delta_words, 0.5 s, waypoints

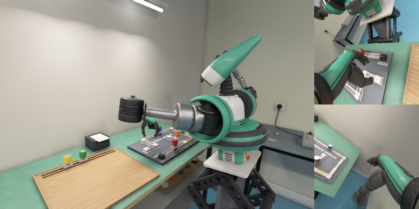R 394 85 1295, 0 100 0, -75 0 66, 96, tips 15 -12 123, 21 106 124, 4 106 125, -13 107 122, -28 104 102. L -31 394 954, 1 100 0, -100 1 -6, 49, tips 14 -15 124, 24 -78 125, 7 -79 126, -10 -40 66, -21 -39 59. Base. Camera 1351, 1 21 98, 100 -3 0

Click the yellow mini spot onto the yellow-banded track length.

R right 0 L left 106 down 1 near 43 ccw 34 open 1t500500500i500500500m500500500l499500500 B500500500
